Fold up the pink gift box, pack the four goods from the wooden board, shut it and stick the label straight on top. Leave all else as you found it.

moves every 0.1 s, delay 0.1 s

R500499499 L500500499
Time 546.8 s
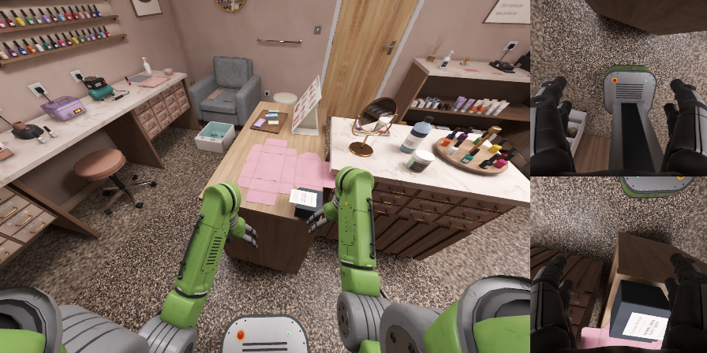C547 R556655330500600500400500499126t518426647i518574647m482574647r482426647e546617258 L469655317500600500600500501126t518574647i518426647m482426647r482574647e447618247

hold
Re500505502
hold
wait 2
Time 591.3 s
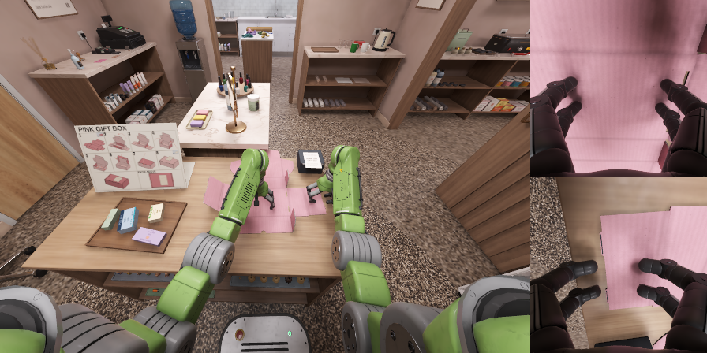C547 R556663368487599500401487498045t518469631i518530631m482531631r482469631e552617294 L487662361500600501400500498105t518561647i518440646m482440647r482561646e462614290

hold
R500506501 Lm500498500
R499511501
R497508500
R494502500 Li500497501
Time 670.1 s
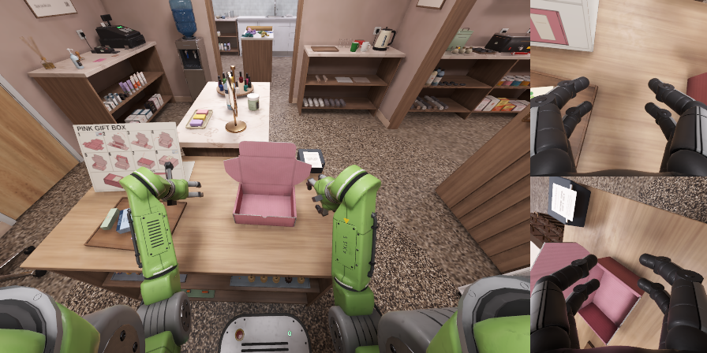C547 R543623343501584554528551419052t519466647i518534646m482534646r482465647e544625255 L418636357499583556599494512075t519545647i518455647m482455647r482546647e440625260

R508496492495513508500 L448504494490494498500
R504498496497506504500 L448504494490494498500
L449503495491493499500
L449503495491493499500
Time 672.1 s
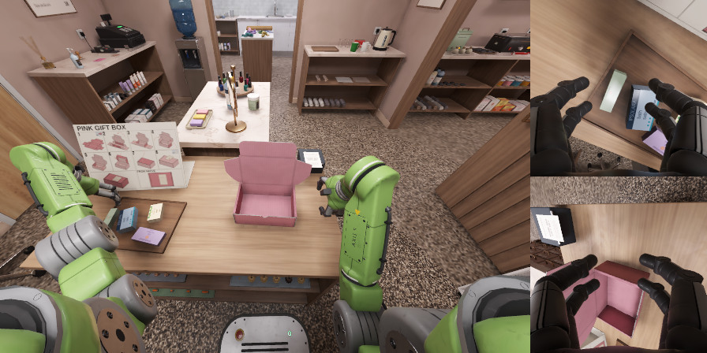C547 R547622339499588547502547412052t519466647i518534646m482534646r482465647e545621255 L341642348495599509590500544075t519545647i518455647m482455647r482546647e398595289

R502500498 L502498499
L502497499
hold
hold
hold
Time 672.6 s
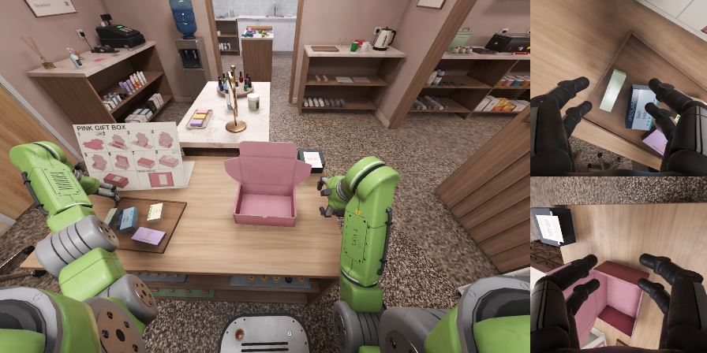C547 R547622339499588547502547412052t519466647i518534646m482534646r482465647e545621255 L342642348495599510590500544075t519545647i518455647m482455647r482546647e399595289

B496499497
B484496489
L502498498 B469492480
B459490474
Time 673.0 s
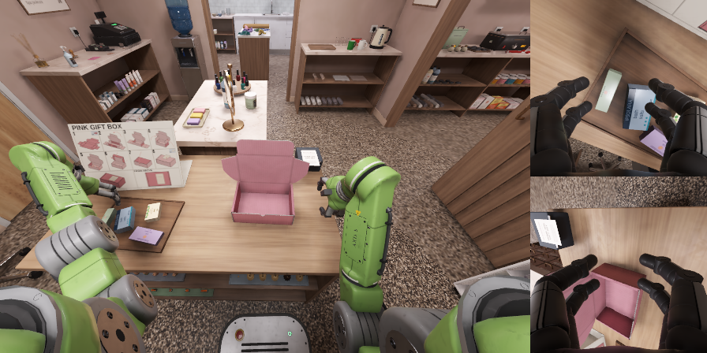C547 R547622338499589546503546412052t519466647i518534646m482534646r482465647e546621254 L342643347496600509590500544075t519545647i518455647m482455647r482546647e399595287

R504497493 B459490473
B468493479
B483496489
hold
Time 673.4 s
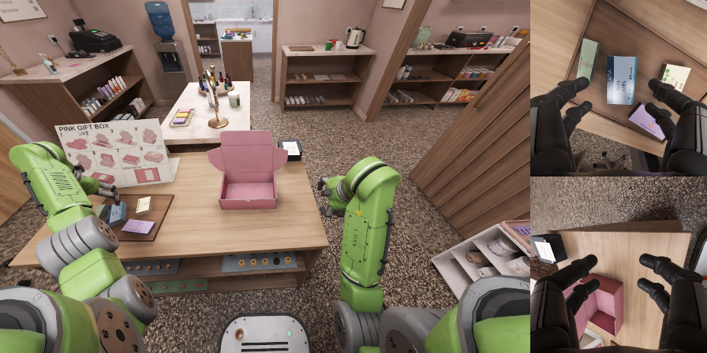C546 R546621340499588548502548412052t519466647i518534646m482534646r482465647e543622260 L341640350495599510590500545075t519545647i518455647m482455647r482546647e396595293

hold
hold
hold
hold
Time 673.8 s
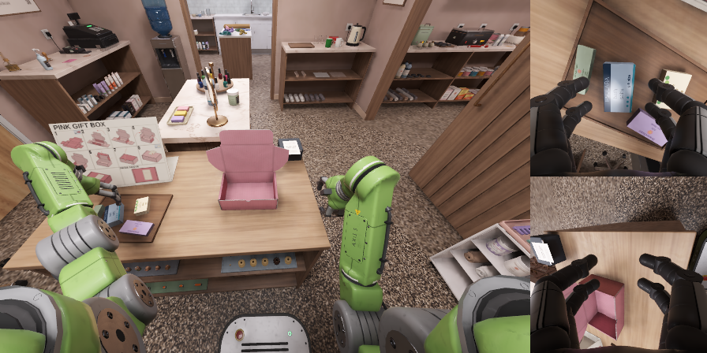C547 R547622339499588547503547412052t519466647i518534646m482534646r482465647e546621254 L342643348496600509590500544075t519545647i518455647m482455647r482546647e399595287

hold
hold
hold
hold
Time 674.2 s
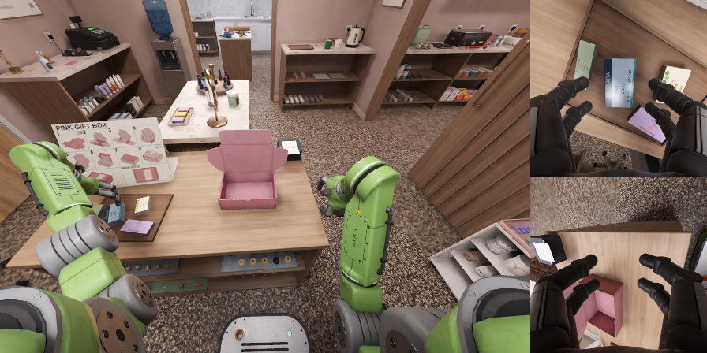C547 R547622339499588547502547412052t519466647i518534646m482534646r482465647e545621256 L342642348495599510590500544075t519545647i518455647m482455647r482546647e398595289

L502505499
L503510497
L503518496
L503524497
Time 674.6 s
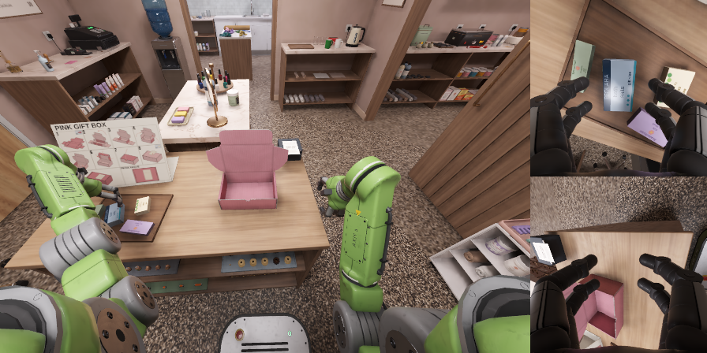C547 R547622339499588547502547412052t519466647i518534646m482534646r482465647e545621255 L342646348495599509590500544075t519545647i518455647m482455647r482546647e399597289

L502525499500501500500
L501522499
L501515499
L501508498
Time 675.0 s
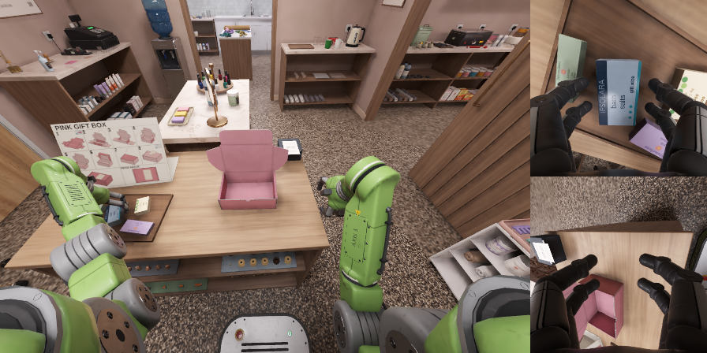C547 R547622339499588547502547412052t519466647i518534646m482534646r482465647e545621255 L343655348496599509590500543075t519545647i518455647m482455647r482546647e400602288

L501503499
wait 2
L501499499
Lt500498500i500503500m500503500r500497500
Lt500495500i500505500m500505500r500495500
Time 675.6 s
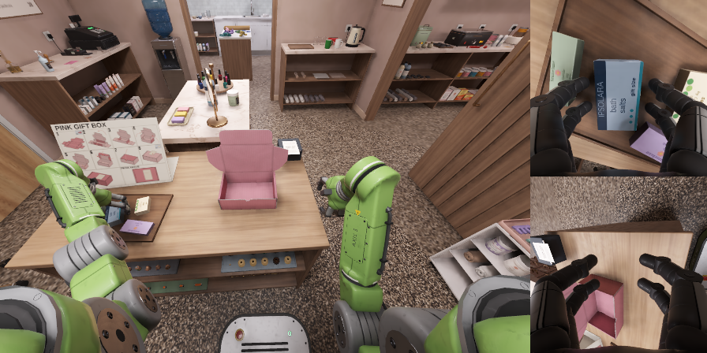C547 R547622339499588547502547412052t519466647i518534646m482534646r482465647e545621255 L343658348495599509590500544074t519545647i518455647m482455647r482546647e400604288

Lr500495500
Lt500495500i500505500m500505500r500495500
Lt500495500i500505500m500505500r500495500
Lt500495500i500505500m500505500r500495500
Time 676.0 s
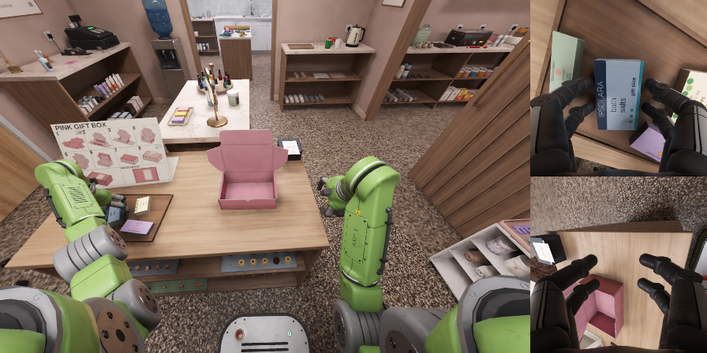C547 R547622339499588547502547412052t519466647i518534646m482534646r482465647e545621255 L343658347495599509590500544063t519539647i518460647m482460647r482540647e400604288

Lt500495500i500505500m500505500r500495500
Lt500495500i500505500m500505500r500495500
Lt500495500i500505500m500505500r500495500
Lt500498500i500499500m500501500r500495500
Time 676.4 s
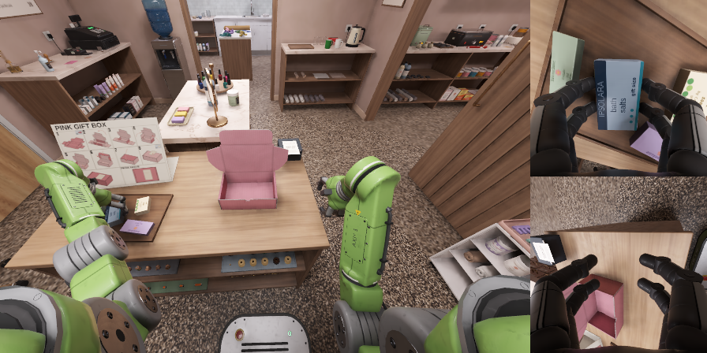C547 R547622339499588547502547412052t519466647i518534646m482534646r482465647e545621255 L343658347495599509590500544053t519534647i518465647m482465647r482535647e400604287

Li500501500r500499500
Lt500494498i500509498m500509498r500492498
Lt500488497i500518496m500518496r500485496
Lt500485496i500523494m500524494r500479495
Lm500522495r500480495
hold
Li500521495
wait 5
L501497499
L501493499
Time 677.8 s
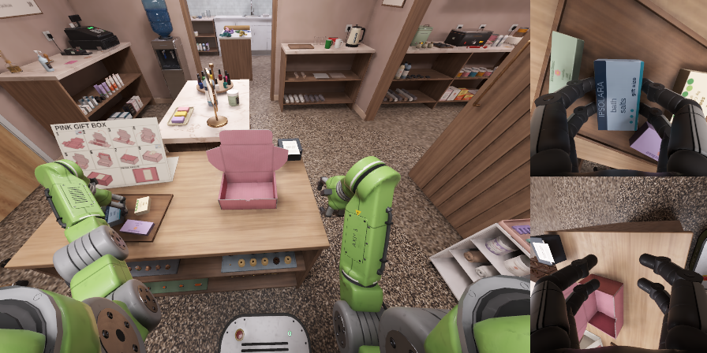C547 R547622339499588547502547412052t519466647i518534646m482534646r482465647e545621255 L343658347495599509590500544050t519532646i518467646m482467646r482532646e400604287

L501487499
L501477499
L504469500500499500500
L513468502500496500500
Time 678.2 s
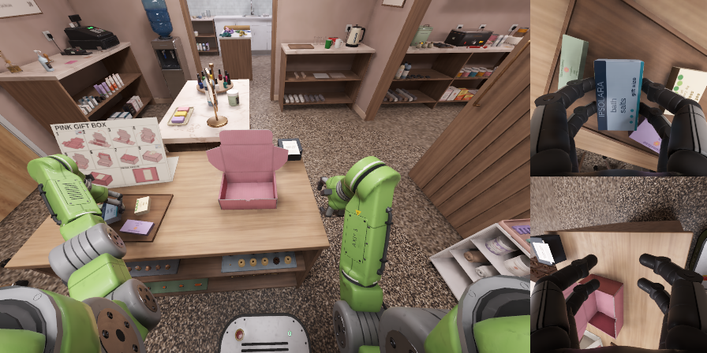C547 R547622339499588547502547412052t519466647i518534646m482534646r482465647e545621255 L343651347495599510590500544050t519532646i518467646m482467646r482532646e400601288

L524472504500494500500
L539480508499491499500
L551488511499487499500
L558493513499485499500
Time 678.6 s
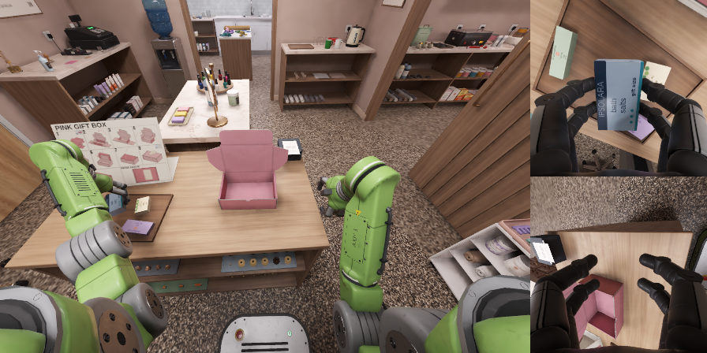C547 R547622339499588547502547412052t519466647i518534646m482534646r482465647e545621255 L355641350495599509584500554050t519532646i518467646m482467646r482532646e405599288

L561495513499484499500
L562496513499484499500
L563496513499484499500
L563496514499484499500
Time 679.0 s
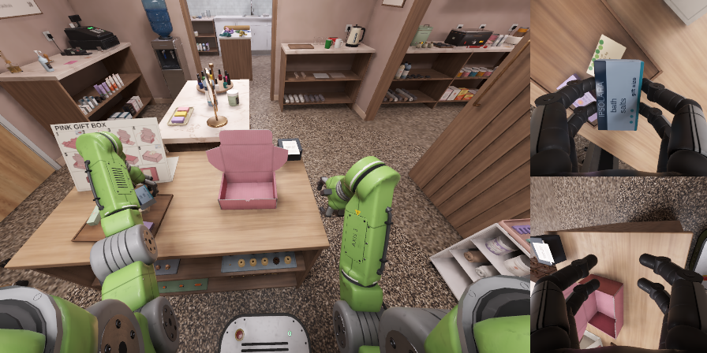C547 R547622339499588547502547412052t519466647i518534646m482534646r482465647e545621255 L381639356493600507570500572050t519532646i518467646m482467646r482532646e419602288

L563496514499484499500
L563496514500484500500e527497506
L562496513500484500500
L561495513500484499500
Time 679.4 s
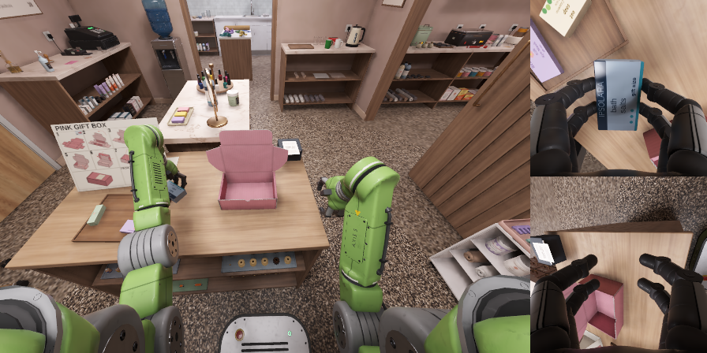C547 R547622339499588547502547412052t519466647i518534646m482534646r482465647e545622255 L407638362491600505550500586050t519532646i518467646m482467646r482532646e431604289

L561496513500484499500
L561496513500485500500
L561496513500485500500
L561495513500484500500
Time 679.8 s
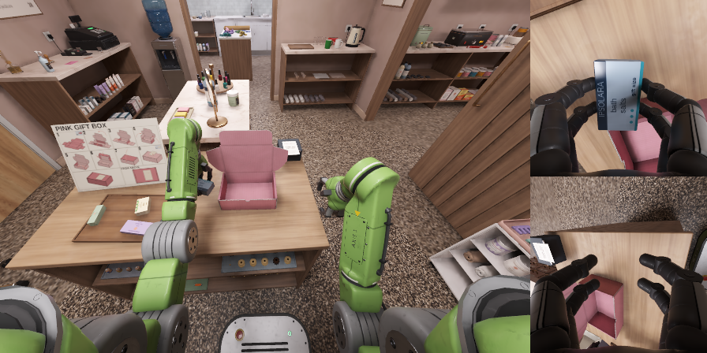C547 R547622339499588547502547412052t519466647i518534646m482534646r482465647e545622255 L434637368490600502528501596050t519532646i518467646m482467646r482532646e442603294

L560495512501484500500
L555496511501486500500
L548496510501488500500
L535496507501491499500
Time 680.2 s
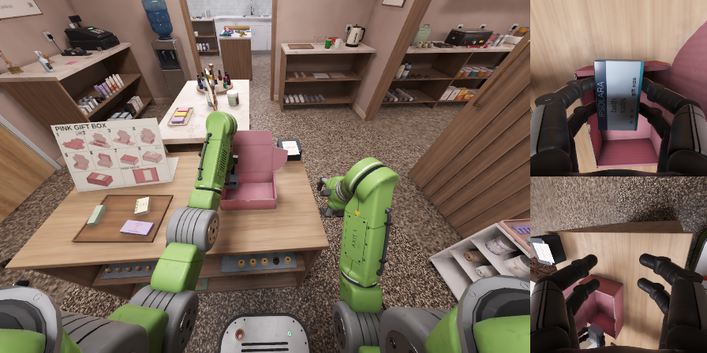C547 R547622339499588547502547412052t519466647i518534646m482534646r482465647e545622255 L458636373489599500506501600050t519532646i518467646m482467646r482532646e453600301

L522497504501494499500
L509498501
L502499499500500500500
hold
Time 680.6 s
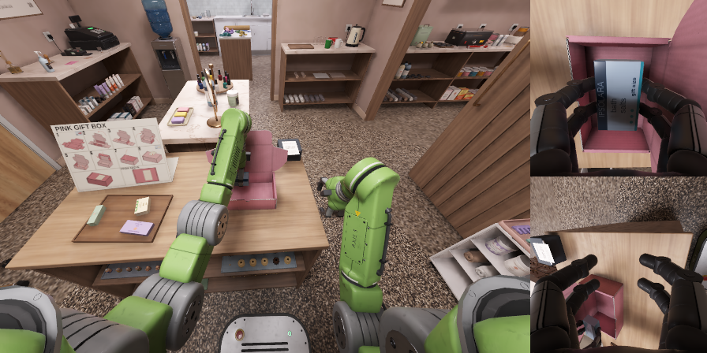C547 R547622339499588547502547412052t519466647i518534646m482534646r482465647e545622255 L467635375489599500498500600050t519532646i518467646m482467646r482532646e458599304

hold
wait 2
L498499499
L498499498
L498499498
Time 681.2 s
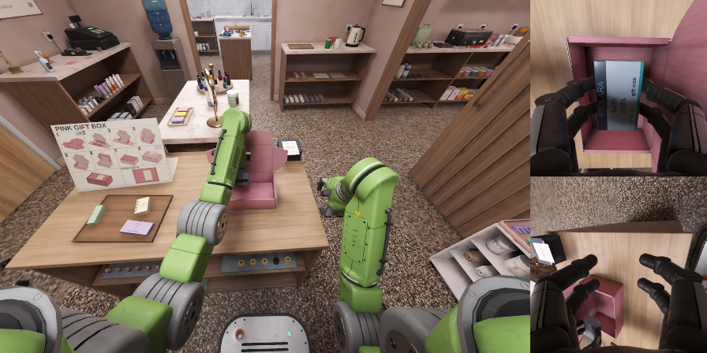C547 R547622339499588547502547412052t519466647i518534646m482534646r482465647e545622255 L467635375489599500499500600050t519532646i518467646m482467646r482532646e458599304

hold
hold
hold
L500505499
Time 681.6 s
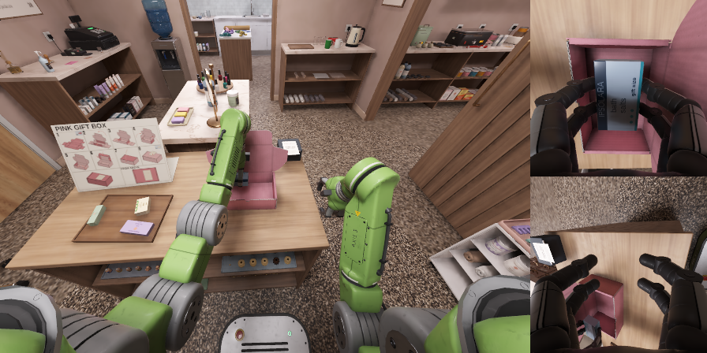C547 R547622339499588547502547412052t519466647i518534646m482534646r482465647e545622255 L466636375489599500499500600050t519532646i518467646m482467646r482532646e458599304

L501512499e500508499
L501523499e500511496
L501531499e499515495
Re500499502 L500535499e499519496
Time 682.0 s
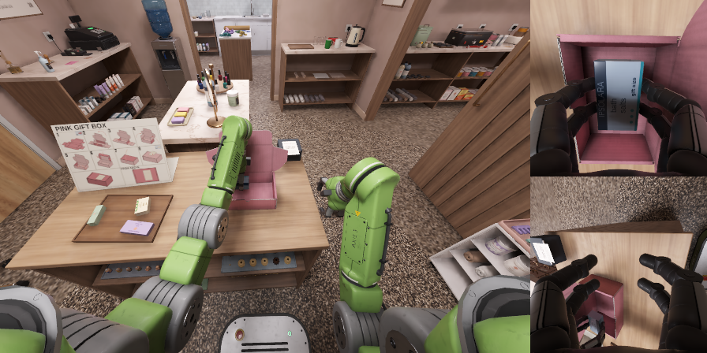C547 R547622339499588547502547412052t519466647i518534646m482534646r482465647e545622255 L467643375489599499499501600050t519532646i518467646m482467646r482532646e458602303

L500534499
L500527499
L500520499
L499512499
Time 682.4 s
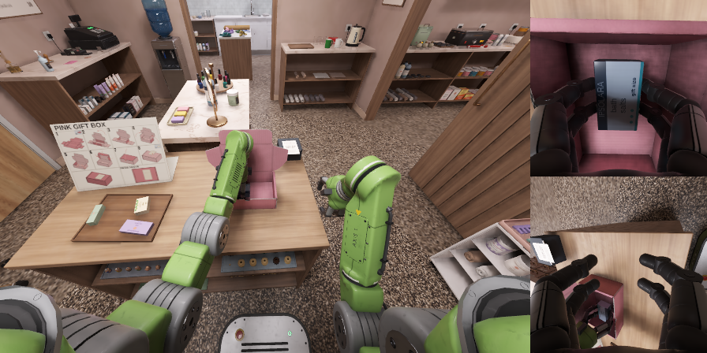C547 R547622339499588547502547412052t519466647i518534646m482534646r482465647e545621255 L467656375489599499499501600050t519532646i518467646m482467646r482532646e458609302

L499507499
hold
hold
hold
Lt500493499i500511498m500511498r500490498
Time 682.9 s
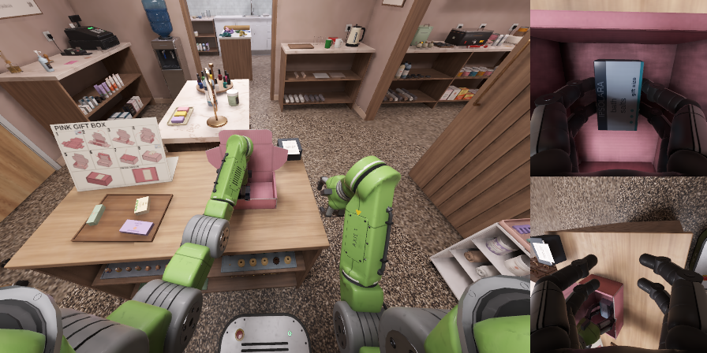C547 R547621339499588547502547412052t519466647i518534646m482534646r482465647e545621255 L467659375489599500499500600051t519533647i518466646m482466647r482533646e458611301

Lt500501500i500501500m500501500r500499500
Li500499500m500499500r500501500
Lt500501500i500498500m500498500r500501500
Lt500502500i500498500m500498500r500502500
Lt500502500i500498500m500498500r500502500
Lt500508500i500493500m500493500r500508500
Li500494500
hold
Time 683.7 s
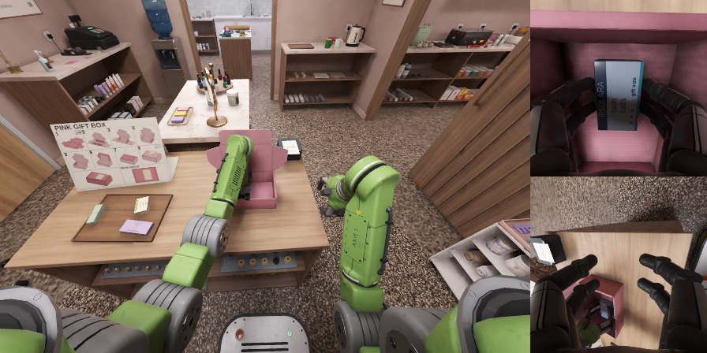C547 R547621339499588547502547412052t519466647i518534646m482534646r482465647e545621255 L467659375489599500499500600063t519539647i518461646m482461647r482539646e458611301

hold
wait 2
L500496499
L500490499
L500479499
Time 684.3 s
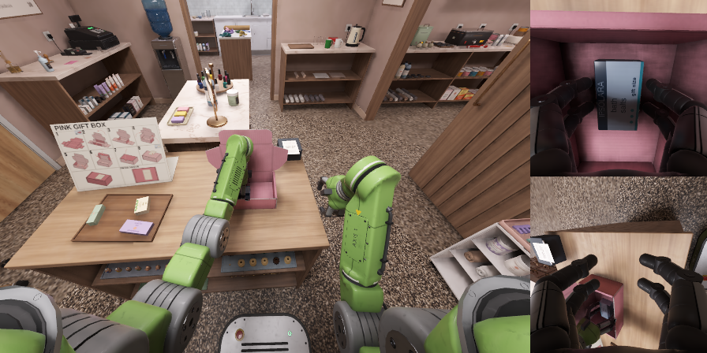C547 R547621339499588547502547412052t519466647i518534646m482534646r482465647e545621255 L467658375489599500499500600068t519542647i518458646m482458647r482542646e458611302

L499467498
L497460498500498500500
Re500501501 L491460498501495500500e496470502
L482468496501491499500
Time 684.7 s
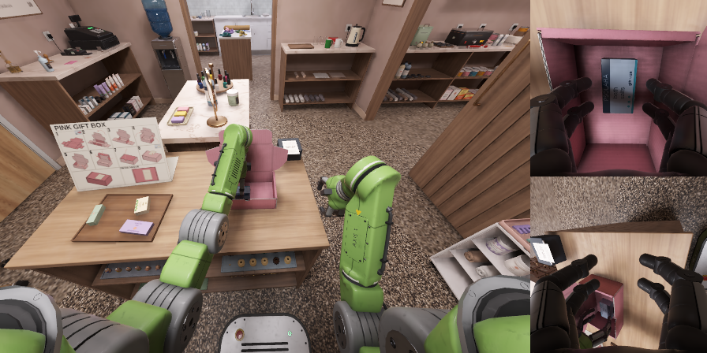C547 R547621339499588547502547412052t519466647i518534646m482534646r482465647e545621255 L466646375489599500498500600069t519542647i518458646m482458647r482542646e458604302

L470480493501485499500
L459492492501479499500
L452498492502475499500
L449503490502473499500
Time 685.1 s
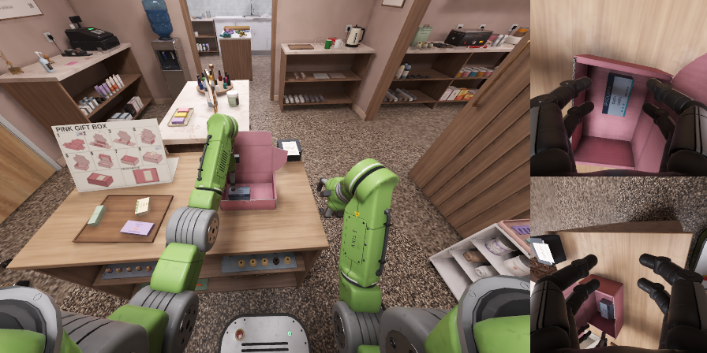C547 R547623339499588547502547412052t519466647i518534646m482534646r482465647e545623255 L454638373491600500476498597069t519542647i518458646m482458647r482542646e452600300

L448503490502473499500
L449503490501473499500
L449504490501473499500
L449503490502473499500
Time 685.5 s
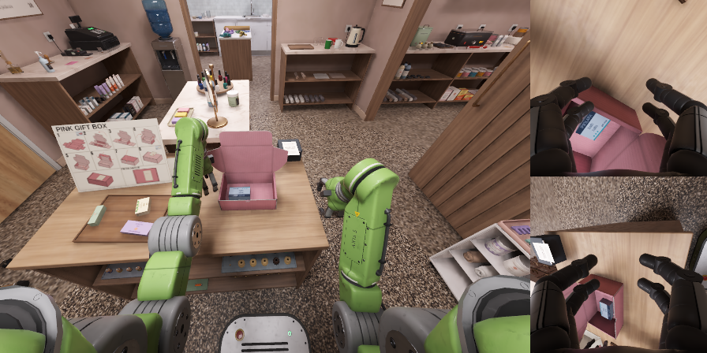C547 R547623339499588547502547412052t519466647i518534646m482534646r482465647e545623255 L432640370493600500439496579069t519542647i518458646m482458647r482542646e442604297

L448503490502473499500
L449503490501474499500
L450503490501474499500
L449503490501473499500
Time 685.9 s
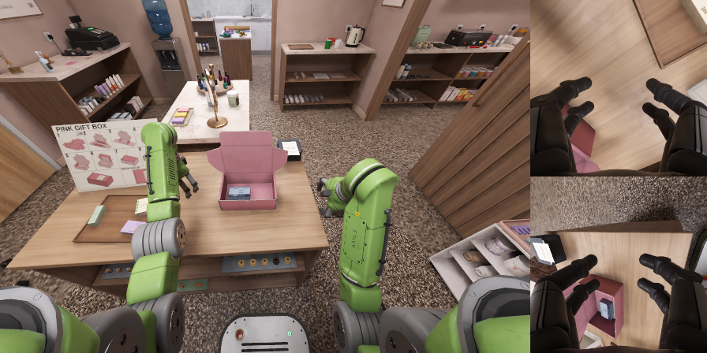C547 R547623339499588547502547412052t519466647i518534646m482534646r482465647e545623255 L410641366496600500413496549069t519542647i518458646m482458647r482542646e431607296

L449503490501473499500
L449503490501473499500
L450503490501473499500
L452502491501475500500
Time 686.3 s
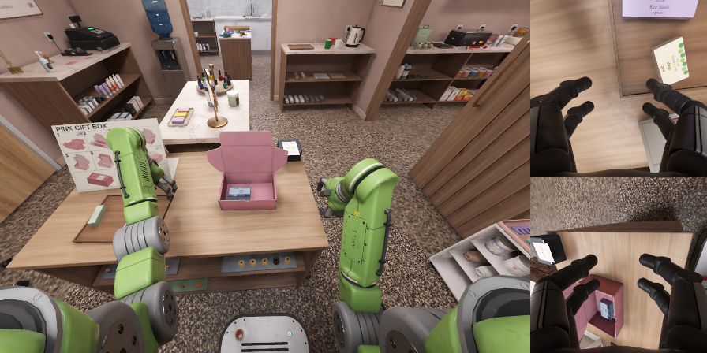C547 R547623339499588547502547412052t519466647i518534646m482534646r482465647e545623255 L388643362498600499400498510069t519542647i518458646m482458647r482542646e420608297

L456502491501477500500
L465501492501481500500
L476500495501487500500
L488499497500493500500
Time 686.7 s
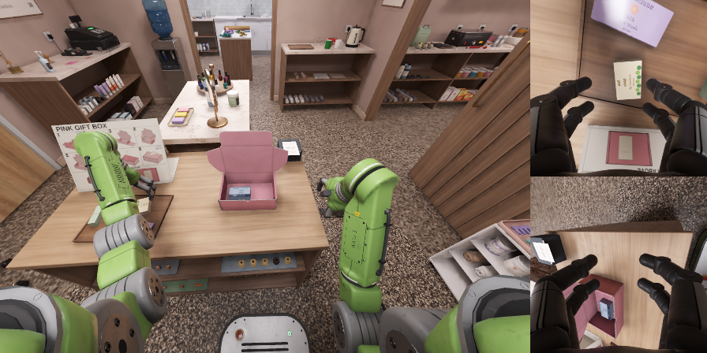C547 R547623339499588547502547412052t519466647i518534646m482534646r482465647e545623255 L369645359500600500403500475069t519542647i518458646m482458647r482542646e409608298

L496499498
L500499499500499501500
Le505482494
L502498499
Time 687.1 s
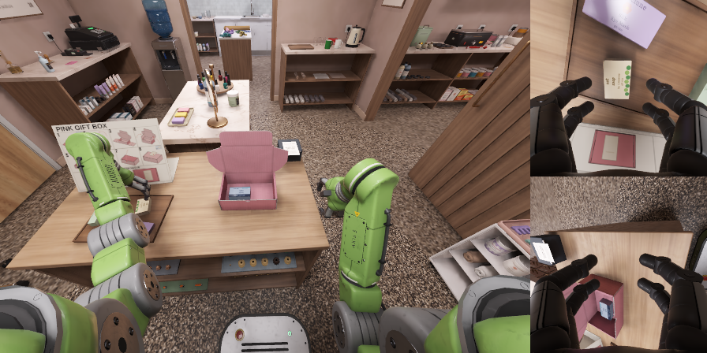C547 R547623339499588547502547412052t519466647i518534646m482534646r482465647e545623255 L365645358500600500405500469069t519542647i518458646m482458647r482542646e407608299

hold
hold
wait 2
L502498499
Le505481494
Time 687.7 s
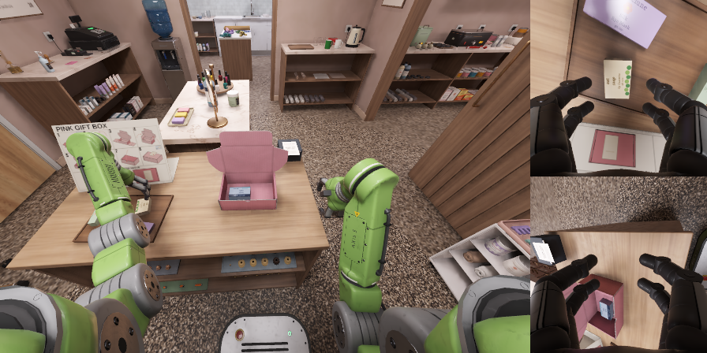C547 R547623339499588547502547412052t519466647i518534646m482534646r482465647e545623255 L365645358500600500405500469069t519542647i518458646m482458647r482542646e407608298

L502499499
hold
Le504482494
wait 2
L501504499
L501511499
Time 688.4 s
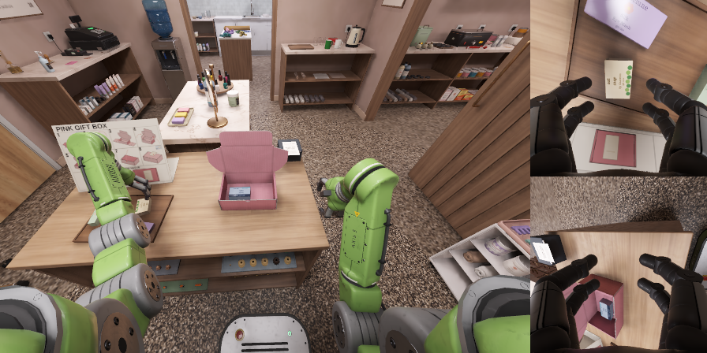C547 R547623339499588547502547412052t519466647i518534646m482534646r482465647e545623255 L366645358500600500405500469069t519542647i518458646m482458647r482542646e407608298

L501519499
L501524499501501500500e503512497
L501524499
L501520499
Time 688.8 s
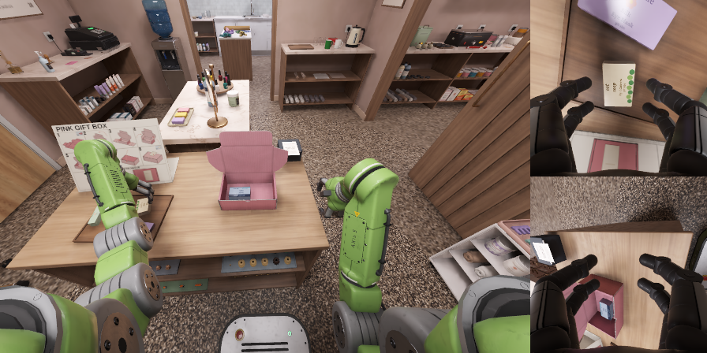C547 R547623339499588547502547412052t519466647i518534646m482534646r482465647e545623255 L366651358500600499405500469069t519542647i518458646m482458647r482542646e408612298

L501514498
L501509498
hold
L501500499
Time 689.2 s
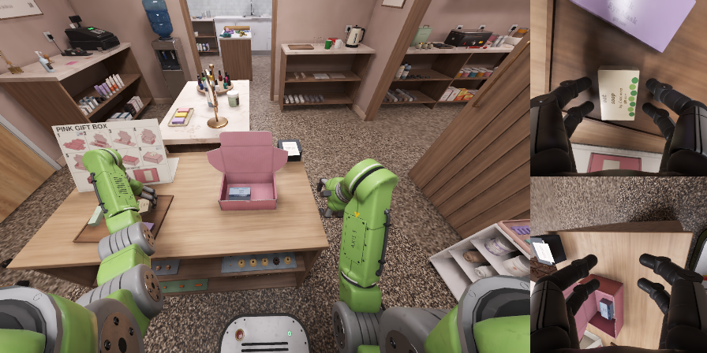C547 R547623339499588547502547412052t519466647i518534646m482534646r482465647e545623255 L366660358500600500405500469069t519542647i518458646m482458647r482542646e408616296

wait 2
Lt500495500i500505500m500505500r500495500
hold
Lt500495500i500505500m500505500r500495500
Lt500495500i500505500m500505500r500495500
